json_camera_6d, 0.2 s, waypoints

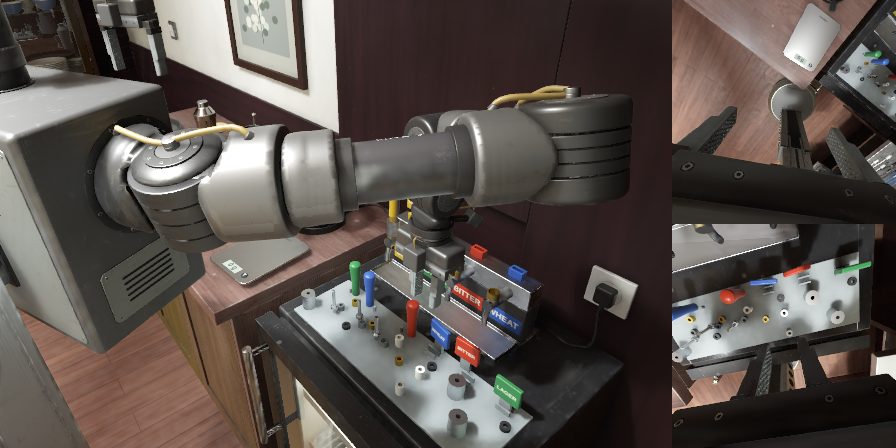R 156 122 827, 4 85 53, 60 40 -69, 33. L -377 -303 910, 4 85 53, 86 23 -45, 110. Base. Camera 766, -4 -85 -53
{"right": {"position": [0.156, 0.122, 0.827], "rotation": [0.796, -0.349, 0.495, 0.604, 0.401, -0.688], "gripper": 0.033}, "left": {"position": [-0.377, -0.303, 0.910], "rotation": [0.501, -0.474, 0.724, 0.864, 0.233, -0.446], "gripper": 0.110}, "base": [0.000, 0.000, 0.000]}

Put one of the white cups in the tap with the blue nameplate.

{"right": {"position": [0.155, 0.122, 0.825], "rotation": [0.796, -0.349, 0.495, 0.604, 0.401, -0.688], "gripper": 0.033}, "left": {"position": [-0.377, -0.303, 0.910], "rotation": [0.501, -0.474, 0.724, 0.864, 0.233, -0.446], "gripper": 0.110}, "base": [0.000, 0.000, 0.000]}
